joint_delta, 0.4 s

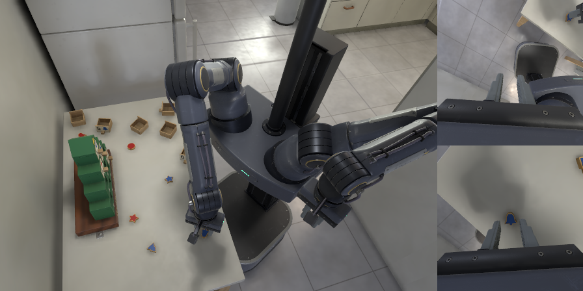R joints -35 66 5 90 -32 41 34, 403 102 65, 0 0 -100, 51 -86 0, 34. L joints -46 -31 -42 130 -41 81 19, 236 324 294, 0 0 -100, 0 -100 0, 25. Torso joints 587. Base. Camera 661 361 1012, -45 -41 -80, -73 68 7

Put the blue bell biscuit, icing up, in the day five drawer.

R503528490496493472504496 B500500500
